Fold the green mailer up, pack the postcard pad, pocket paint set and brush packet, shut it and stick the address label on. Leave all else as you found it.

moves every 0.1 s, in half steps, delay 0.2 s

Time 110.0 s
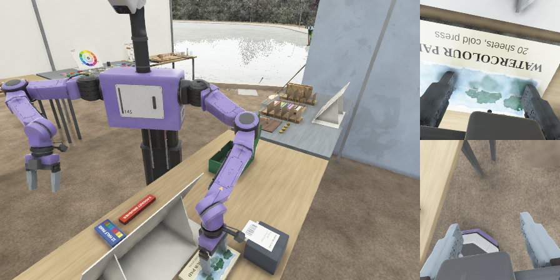C529 R352651408498594466400500506076e295583486 L511684368509599494556500583089e539595441

L551514572501500501500
L552514573501500501500
L552512576503500503500
L552512576
L552512576
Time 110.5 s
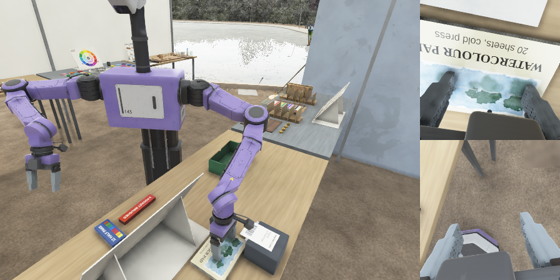C529 R352651408498594466400500506076e295583486 L520684381508600495556500583089e549592451

L552512576501500501500
L552512576
L552512576501500501500
L554512577
L554512577501500501500
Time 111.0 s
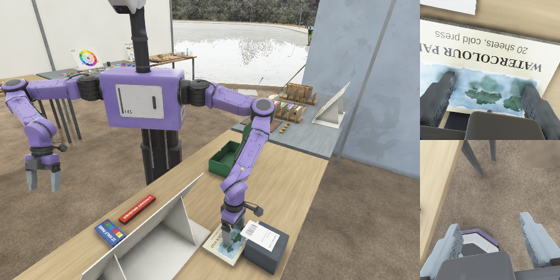C529 R352651408498594466400500506076e295583486 L529684395507600495556500583089e556589464

L552512576
L548512575501500501500
L531512572
L511512573501500501500
L486512571
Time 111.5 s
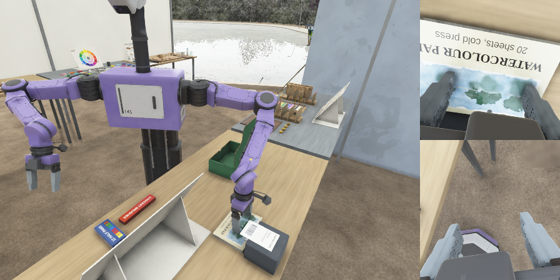C529 R352651408498594466400500506076e295583486 L538684409506600496556500583089e561586478

L467512568503500503500
L458512560
L461514548
L473512532
hold
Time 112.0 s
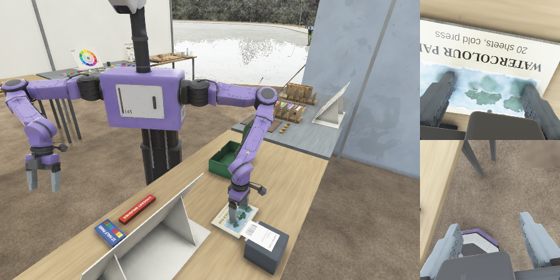C529 R352650408498594466400500506076e296583486 L534684420505600496556500583089e562584486

hold
hold
hold
hold
R500500500500500500514 L497502509
L497492509
